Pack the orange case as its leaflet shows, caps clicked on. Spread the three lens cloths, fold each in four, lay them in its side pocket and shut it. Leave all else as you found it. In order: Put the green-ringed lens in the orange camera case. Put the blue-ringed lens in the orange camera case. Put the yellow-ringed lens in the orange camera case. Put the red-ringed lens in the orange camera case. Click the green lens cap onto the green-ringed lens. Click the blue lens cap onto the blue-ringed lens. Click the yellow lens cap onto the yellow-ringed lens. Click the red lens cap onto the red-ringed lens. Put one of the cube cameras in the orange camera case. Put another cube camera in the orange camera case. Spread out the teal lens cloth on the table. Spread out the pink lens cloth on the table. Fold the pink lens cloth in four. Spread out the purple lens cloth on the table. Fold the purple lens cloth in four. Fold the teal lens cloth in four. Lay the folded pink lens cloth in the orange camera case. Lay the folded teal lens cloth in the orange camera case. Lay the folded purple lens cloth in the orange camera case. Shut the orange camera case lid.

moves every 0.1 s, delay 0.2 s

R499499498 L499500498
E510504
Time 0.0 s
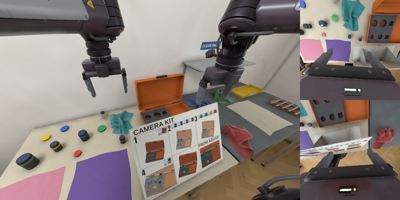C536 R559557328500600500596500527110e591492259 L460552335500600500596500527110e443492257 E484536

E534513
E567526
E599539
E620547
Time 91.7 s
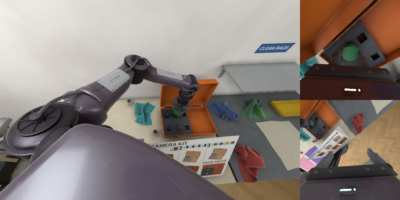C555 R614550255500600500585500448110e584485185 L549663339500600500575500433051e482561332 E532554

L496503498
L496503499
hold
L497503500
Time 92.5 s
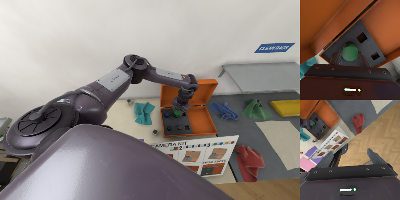C555 R614550255500600500585500448110e584485185 L549663339500600500574500433051e482562332 E532554

L497503500500502500500
L497503500500501500500
L498503500500498500500
L497503500500496500500
L497502500
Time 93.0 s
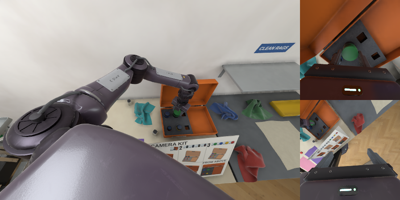C555 R614550255500600500585500448110e584485186 L549663339500600500574500433051e482562332 E532554

L498503500500501500500
L498503500500504500500
L497502500
L497502500500499500500
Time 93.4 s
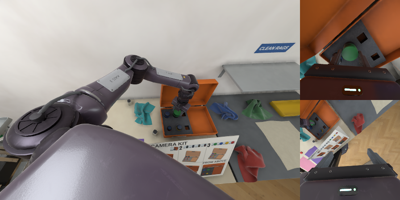C555 R614550255500600500585500448110e584485186 L549663339500600500574500433051e482562332 E532554

L498503501500497500500
L499503501500497500500
L498503500500500499500
L498502500500503499500
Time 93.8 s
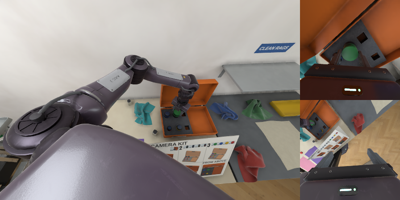C555 R614550255500600500585500448110e584485186 L549663339499600500576500435051e482562332 E532554

L498502501
L499503501500500500500
L500503501500498500500
L500502501500497499500
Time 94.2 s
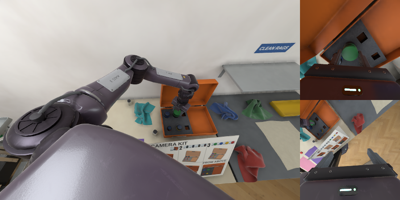C555 R614550255500600500585500448110e584485186 L549663339500600500574500433051e483562332 E532554

L500502500500499499500
L500503500500502499500
L500503500500504499500
L500502499500502499500
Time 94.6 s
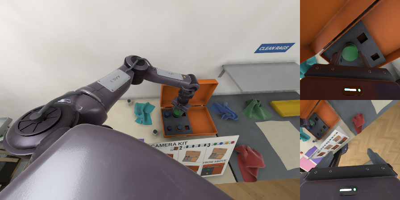C555 R614550256500600500585500448110e584485186 L549663339499600500575500434051e483562332 E532554

L500502499500498499500
L499502499500496499500
L499502499500498499500
L498502498499502499500
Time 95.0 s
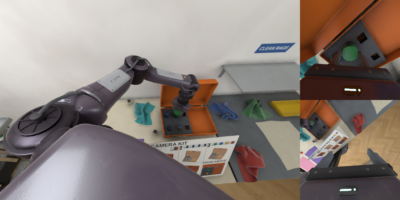C555 R614550255500600500585500448110e584485186 L549663339500600500576500435051e483562332 E532554

L497502499499504499500
L497503499
L497503499500499500500
L498500500500497500500
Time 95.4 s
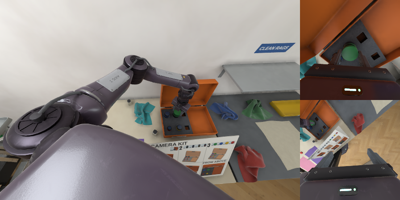C555 R614550255500600500585500448110e584485185 L549663339500600500574499432051e482562332 E532554

L499500500
L499502500
L499504499
L499505499
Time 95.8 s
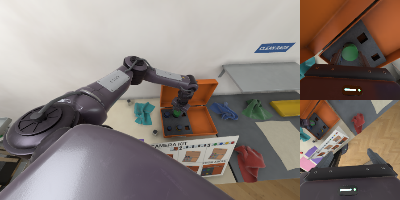C555 R614550255500600500585500448110e584485185 L549664339500600499575499434051e482563332 E532554

L498507499
hold
L498508499
L498508499
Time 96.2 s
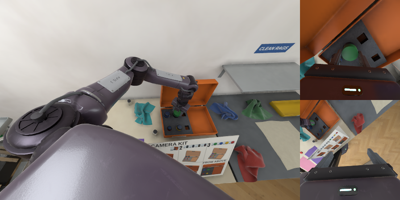C555 R614550255500600500585500448110e584485186 L549665339501600500575500434051e483564332 E532554

L498509499
L498510499
L497511499
L499500501500500500500
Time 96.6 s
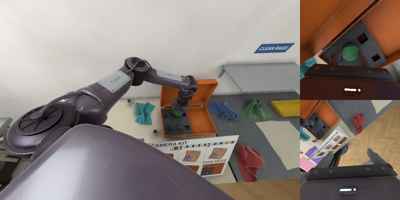C554 R615550256500600500585500448110e585485186 L549665340500600500575500434051e483564332 E532554

hold
hold
hold
hold
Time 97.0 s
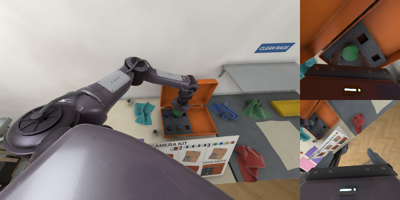C555 R614550256500600500585500448110e584485185 L549664339500600499575500434051e482563331 E532554

hold
L499499500
L499497500
L499496500
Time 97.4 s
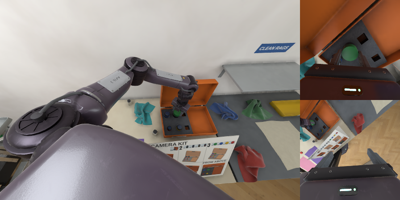C555 R614550255500600500585500448110e584485185 L549665339500600500575500434051e482563331 E532554

L500495499
hold
L499497499
hold
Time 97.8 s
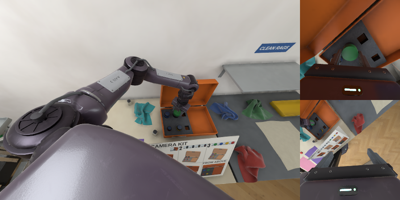C555 R614550255500600500585500448110e584485185 L549664339500600500576500434051e482563331 E532554

hold
L499501500
L499503500
hold
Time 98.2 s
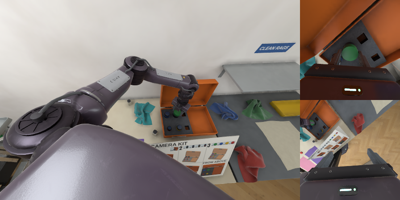C555 R614550255500600500585500448110e584485185 L549664339500600500575500434051e482563331 E532554

L499500499500500499513
hold
hold
L499499500500500500500
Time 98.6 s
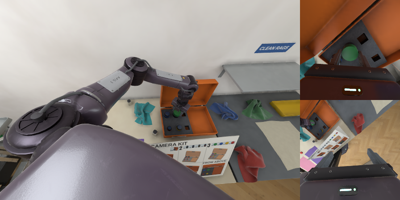C555 R614550255500600500585500448110e584485185 L549665339500600500576500434051e482564331 E532554

hold
hold
hold
L498497499
L499494499
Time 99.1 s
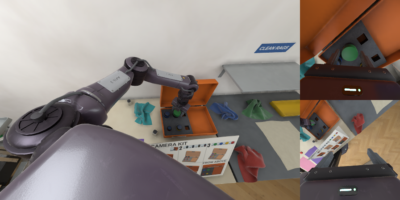C555 R614550255500600500585500448110e584485185 L549664339500600500576500434064e482563331 E532554

L499490500
L498487499
L498485499
L498485500
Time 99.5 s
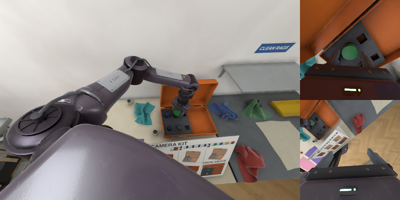C555 R614550255500600500585500448110e584485185 L549661339500600500575500434064e481562332 E532554

L499489500
L498494499
L498497499
hold
